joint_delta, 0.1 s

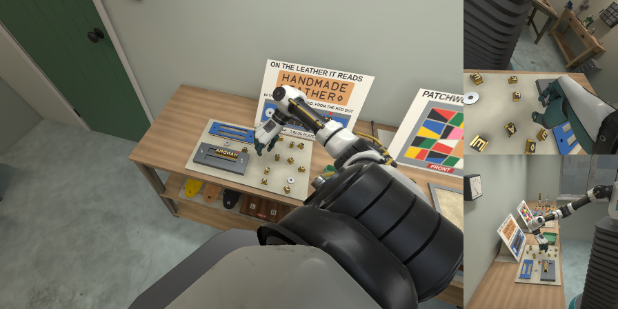R joints 5 52 81 89 -91 -89, 339 -449 83, -3 1 -100, 12 99 0, 15, tips 15 26 124, 15 68 126, 6 44 74, -10 40 66, -21 39 59. Torso joints 447. Base. Head -38 55. Camera 47 -51 739, 45 -36 -82, -62 -78 0

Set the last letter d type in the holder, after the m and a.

R452553481566541542501t500500500i500500500m500500500r500500499l500500500 B500500500
